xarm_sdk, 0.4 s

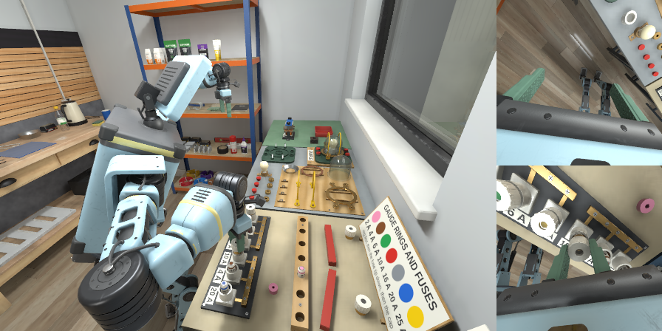R 286 -395 935, 0 0 -100, 24 -97 0, 33. L 479 282 1157, 0 0 -100, 0 -100 0, 110. Base. Camera 164 -874 1461, 30 83 -47, 93 -37 -6
right.set_servo_cartesian([285.8, -395.0, 935.1, 180.0, 0.1, 14.1])
right.set_gripper_position(254)
left.set_servo_cartesian([478.6, 282.0, 1156.7, 180.0, 0.0, 0.1])
left.set_gripper_position(850)
base.move(0.0, 0.0, 0.0)

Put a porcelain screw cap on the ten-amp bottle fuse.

right.set_servo_cartesian([285.8, -394.5, 932.1, 179.9, 0.1, -14.8])
right.set_gripper_position(3)
left.set_servo_cartesian([478.6, 282.0, 1156.8, 180.0, 0.0, 0.1])
base.move(-0.1, 0.0, 0.0)
